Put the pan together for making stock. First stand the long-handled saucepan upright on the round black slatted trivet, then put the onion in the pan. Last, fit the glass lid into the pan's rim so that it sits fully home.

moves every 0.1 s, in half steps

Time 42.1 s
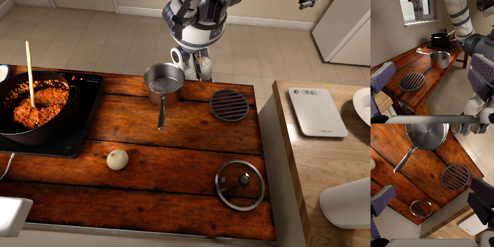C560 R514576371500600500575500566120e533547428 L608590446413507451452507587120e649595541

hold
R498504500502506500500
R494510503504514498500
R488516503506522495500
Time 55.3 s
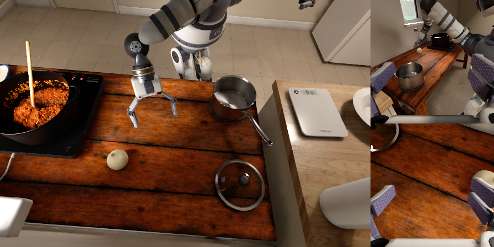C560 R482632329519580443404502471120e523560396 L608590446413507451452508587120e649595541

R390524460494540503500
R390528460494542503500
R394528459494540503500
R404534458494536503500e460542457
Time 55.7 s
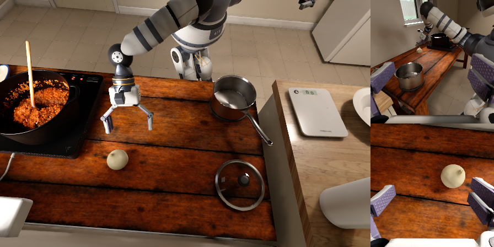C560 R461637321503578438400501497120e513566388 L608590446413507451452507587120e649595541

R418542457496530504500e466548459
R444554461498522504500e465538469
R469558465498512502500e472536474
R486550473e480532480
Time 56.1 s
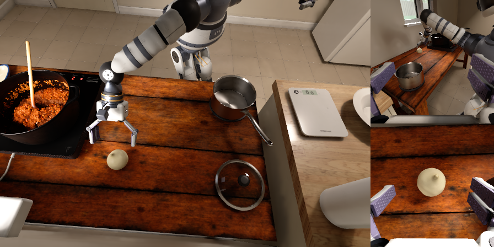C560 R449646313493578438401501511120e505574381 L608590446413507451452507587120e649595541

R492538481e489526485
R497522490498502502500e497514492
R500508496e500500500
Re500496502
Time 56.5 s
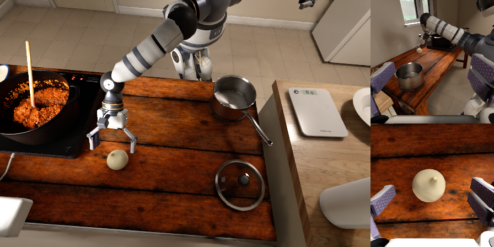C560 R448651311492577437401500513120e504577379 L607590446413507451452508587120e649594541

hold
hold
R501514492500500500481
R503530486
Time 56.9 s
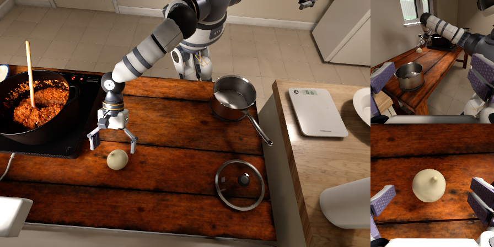C560 R448652310492577437401500513120e503577379 L608590446413507451452507587120e649594541

R502542480498500500500
R502544482e493532485
R503536484
R501528488
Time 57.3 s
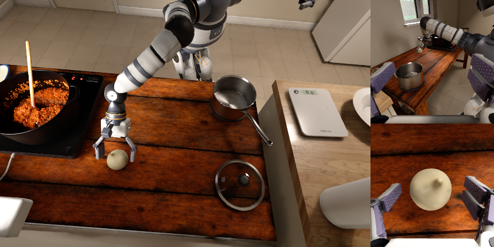C560 R448661307492577437401500513100e502583376 L608590446413507451452507587120e649595541

hold
hold
R500500500
R500500500500500500460
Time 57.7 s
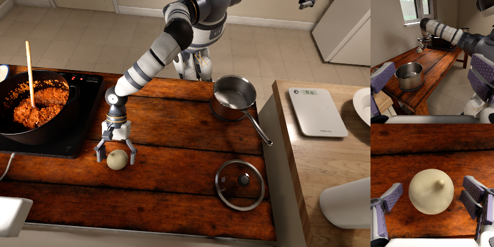C560 R449662306492577436401500513101e501584376 L608590446413507451452507587120e649595541

R500502500500500500460
R500500500500500500460
R500500500
hold
R500500500500500500460
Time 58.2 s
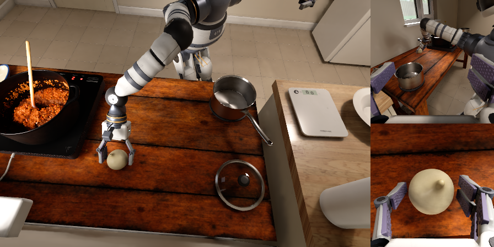C560 R449662306492577436401500513077e501584376 L608590446413507451452507587120e649595541

R500500500500500500460
R500500500500500500490
R500496502500500500490
R501478512500500500490
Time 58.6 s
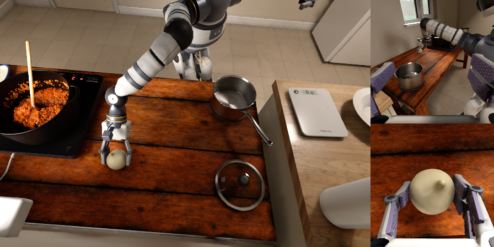C560 R449662306492577436401500513070e501584376 L607590446413507451452507587120e649595541

R502454522
R505424536e524448526
R506406546e531440533
R513398551502496500500e534436541
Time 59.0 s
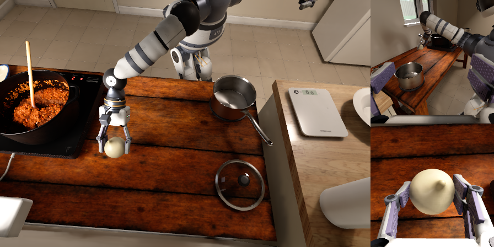C560 R450647313492576436401500513070e506575380 L607590446413507451452507587120e649595541

R521396554502492500500e532434547
R537408557502482502500
R553424555502474504500
R567450550504466504500
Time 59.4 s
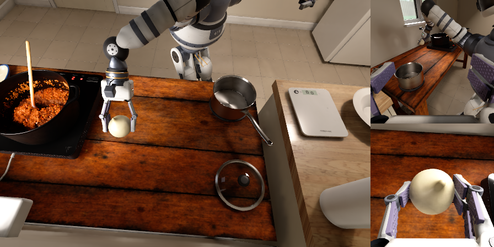C560 R458630324498577436400497500070e513562391 L607590446413507451452507587120e649595541

R574474544506460503500e527470538
R576492537506458503500e530488523
R575498533506458503500e539502513
R577498533504458504500e537502515
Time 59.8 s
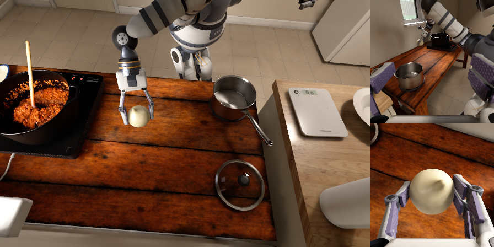C560 R472628332513579440404495473070e520559396 L607590446413507451452507587120e649595541

R577498533504458504500e530496519
R577500535505456506500
R575498535507456505500
R575498535506458503500
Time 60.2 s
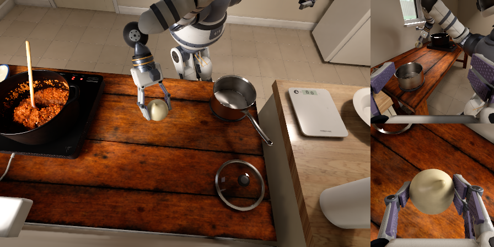C560 R487628338525582448416492447070e526558401 L607590446413507451452507587120e649595541

R575498535504458504500e526494526
R577500535504458504500
R577500535505458506500
R577498535504458504500
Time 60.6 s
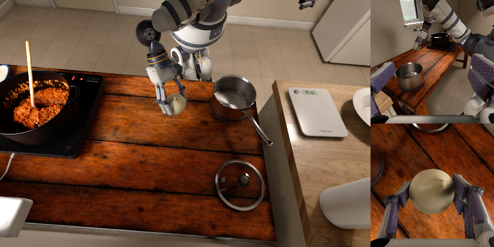C560 R502628345535584459434491425070e532557407 L607590446413507451452507587120e649595541

R573498536504458504500
R573498536506458503500e528504524
R573498534507458505500
R575500535505458506500
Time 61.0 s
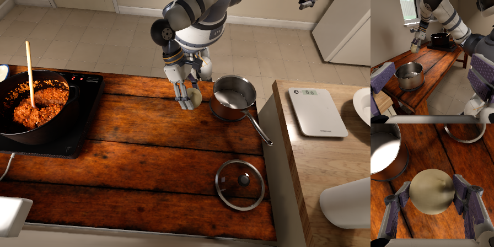C560 R517627352542587473458492410070e537557412 L608590446413507451452507587120e649595541

R575498535504458504500
R573498536504458504500
R573498536504458504500e526508526
R575500535504458504500e525506528
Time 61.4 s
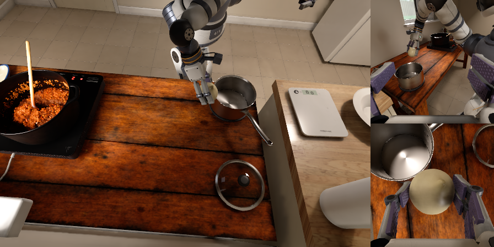C560 R531627359545589487485493401070e543558418 L607590446413507451452507587120e649595541

R573500536504458504500e519502528
R573498536504458504500
R573498536504460504500
R573498536504460504500e506496526
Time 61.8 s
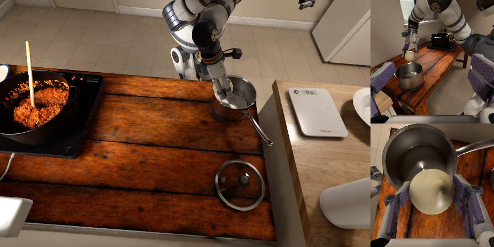C560 R546627366543590502513496401070e547559424 L608590446413507451452507587120e649594541

R571498534504460504500e492486521
R565496532504462504500e487484517
R557496527504468504500e491490511
R542496520502476502500e495494507
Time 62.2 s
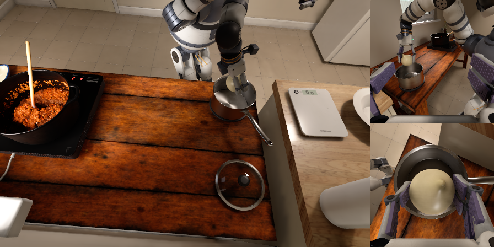C560 R558627372538591515536500407070e546557428 L608590446413507451452507587120e649595541

R529498513502482500500e496496502
R515500507
hold
hold
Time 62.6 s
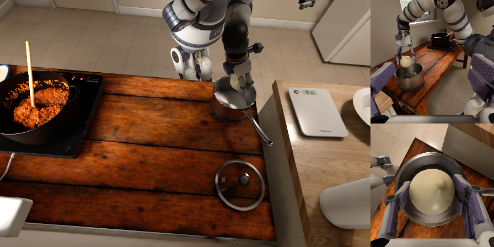C560 R561627373537591517541500409070e546557428 L608590446413507451452507587120e649595541

hold
R502520502
R504542504e499502490
R507568505e490498481
R507576505e481494472
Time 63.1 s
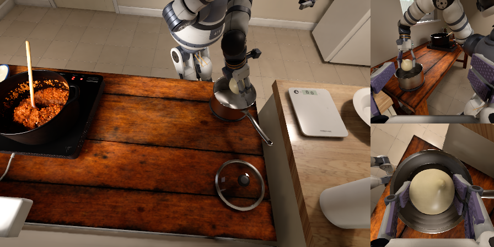C560 R562635373537591518542501409070e545557426 L608590446413507451452507587120e649595541

R505580508e479494466
R507572505e485500467
R504560504
R502550502
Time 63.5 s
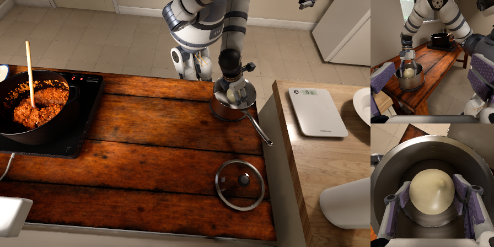C560 R563650375537591518542501409070e543557419 L608590446413507451452507587120e649595541

R500536502
R500530502498500500515
R500518500
R500508500500500500500
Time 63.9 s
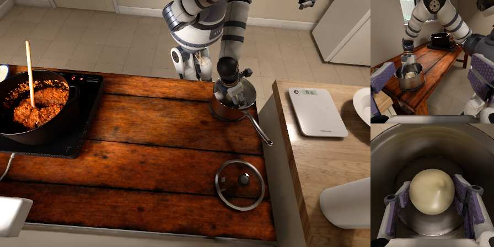C560 R563656375537591517542500409070e543559416 L608590446413507451452507587120e649595541

hold
hold
hold
hold
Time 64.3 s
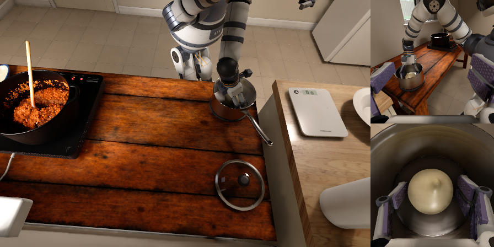C560 R563656375537591517541500409085e543559416 L608590446413507451452507587120e649595541

hold
hold
hold
hold
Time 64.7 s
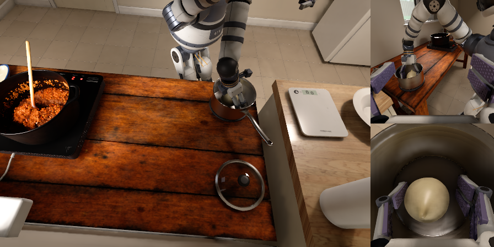C560 R563656375537591517541500409085e543559416 L608590446413507451452507587120e649595541

hold
R496476498
R494446497
R491412495
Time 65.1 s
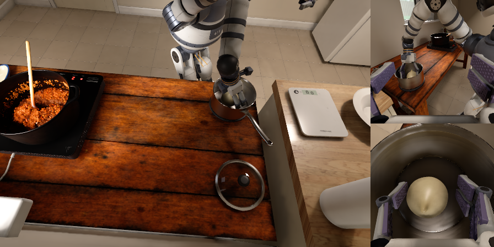C560 R562651374537591517541500409085e542557418 L608590446413507451452507587120e649595541

R489398493e482470540
R488394475500508498500e478474528
R488406455500518496500
R490440433499528494500
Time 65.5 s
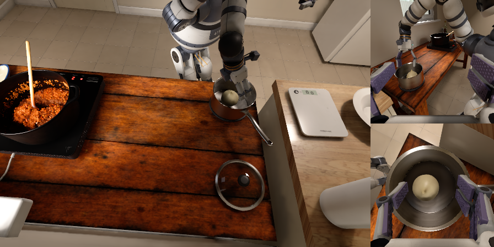C560 R560632370539591514536499407085e538552424 L608590447413507451452508587120e649595541

R492474416501534492505
R496496408499540490500
R495500404497542488500
R493502404497542488500
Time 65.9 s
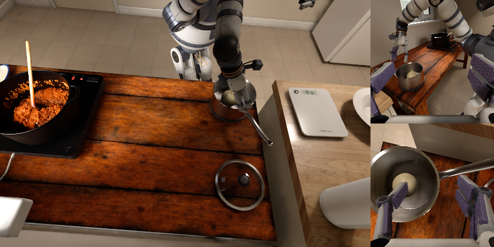C560 R559628353547588503512497401085e535554414 L608590446413507451452507587120e649595541

R493502404497542488500
R493504404497542488500
R493506404495542490500e498528458
R493510404495542490500e500532460
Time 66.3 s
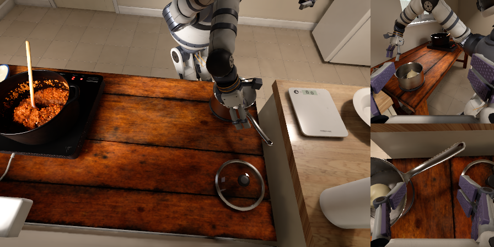C560 R557629335552585489484497401090e532558405 L607590446413507451452507587120e649595541

R495512404495544490500
R493516404495542488500
R493516404495542488500
R491520404495542488500
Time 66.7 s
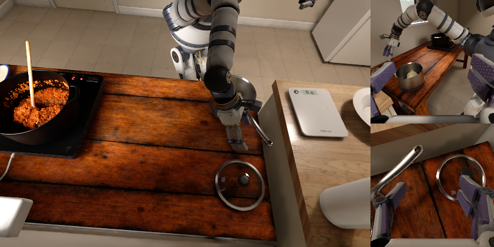C560 R556632316552581473458497410090e531566396 L607590446413507451452508587120e649595541

R493522404495542490500
R493526404495542490500
R498532408495540490500
R503546423495532490500
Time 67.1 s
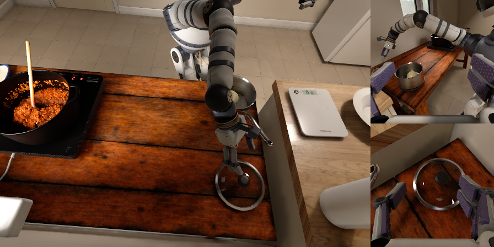C560 R555637298547578459435499424090e530577387 L608590446413507451451507587120e649595541

R509554443495522492500
R511554463
R512542477
R507524489
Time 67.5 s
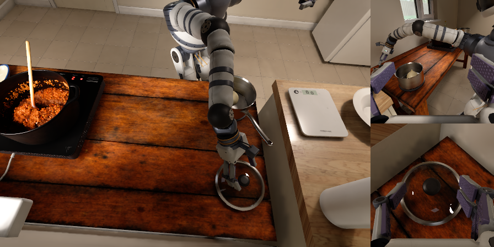C560 R557646289545576453428500431090e530587382 L608590446413507451452507587120e649595541

hold
hold
R504518498500502500475
R506534495
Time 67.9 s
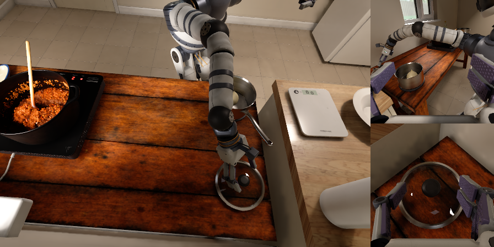C560 R558648289545576453428500431090e530588381 L607590447413507451452508587120e649595541

R506540495498504498500e510524495
R504532496
R502518500
hold
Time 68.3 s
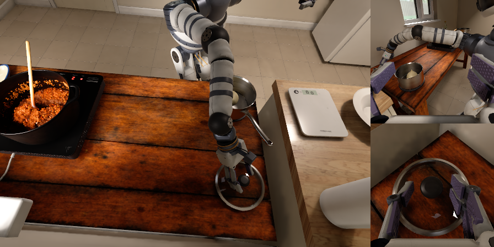C560 R559655288545575451426500432065e531592381 L608590446413507451452507587120e649595541

hold
R500500500500500500460
R500500500500500500460
R500500500500500500460
R500500500
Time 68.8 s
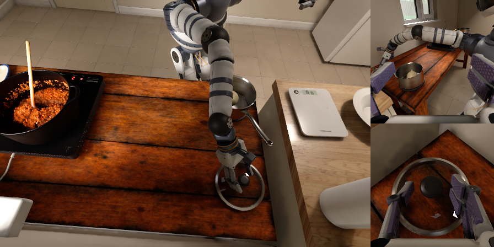C560 R559655288545575451426500432065e531592381 L608590446413507451452507587120e649595541

hold
R500500500500500500460
R498500498500500500490
R500500498500500500490
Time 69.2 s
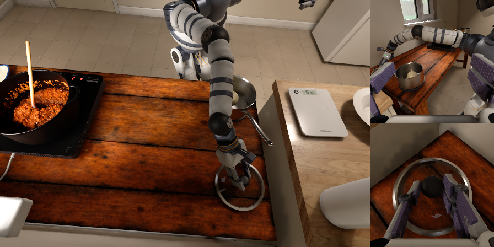C560 R559655288545575451426500432039e531592381 L608590446413507451452507587120e649595541

R498496500500500500490
R497478506
R491454511
R486422517
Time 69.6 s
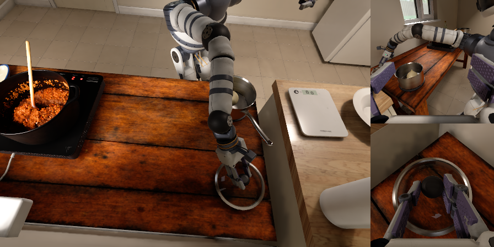C560 R558651289545575451426500432039e531589382 L608590446413507451452507587120e649595541

R480404522
R480392526
R479392532500496500500e499436536
R482398548500490500500e500434542
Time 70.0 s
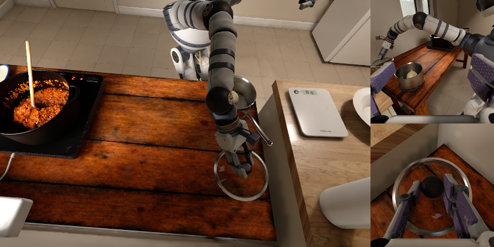C560 R554631294545575451427500432039e530575388 L608590446413507451452507587120e649595541

R488412565500482500500e492430547
R494436585502472502500e489432551
R501456598502464500500
R507482602502460500500
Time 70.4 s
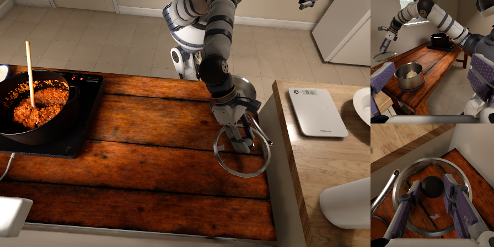C560 R552618309552575459439500421039e529561399 L607590446413507451452507587120e649595541

R509496604502460500500
R509502602502460502500
R509502602502458500500e501474538
R511502603502458500500e527490536
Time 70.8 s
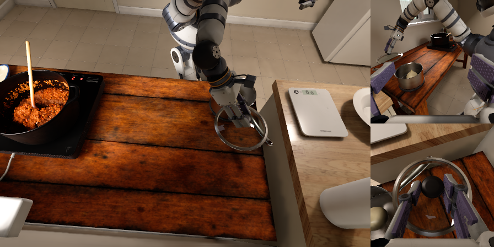C560 R554617329561575474462499407039e527554408 L607590446413507451452507587120e649595541

R511504603502458500500e533496537
R511504601502460502500e521492536
R509504602502458500500
R509500602502458500500
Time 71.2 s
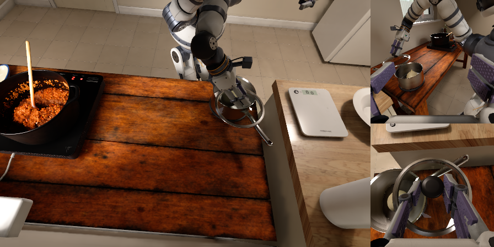C560 R556618349566575492488500401039e531551416 L608590446413507451452507587120e649595541

R507504600502460500500
R508502590502464500500
R507500578502468500500e509494529
R505500560500474500500e516500523
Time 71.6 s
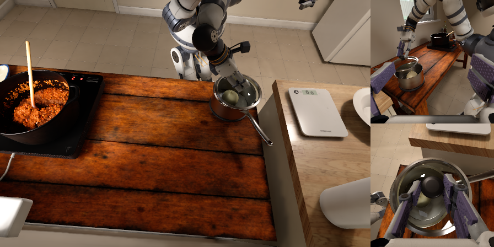C560 R557619367566575508513500401039e531548423 L607590446413507451452507587120e649595541

R504502540500482500500e515504515
R502500522
hold
hold
